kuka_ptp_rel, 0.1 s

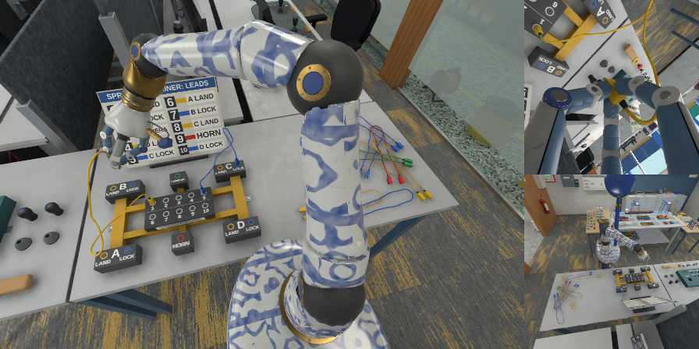R joints 11 33 59 88 10 60 -75, 424 379 1157, -21 59 -78, -29 73 62, 7, tips 0 -9 145, 12 5 146, -11 6 146. Torso joints 570. Base. Camera 11 134 1584, 56 -13 -81, -23 -97 0

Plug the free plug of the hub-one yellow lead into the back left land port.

PTP_REL {A1 -2.97, A2 1.17, A3 -1.54, A4 -3.34, A5 -0.44, A6 -1.22, A7 3.11}
GRIP(0.0)
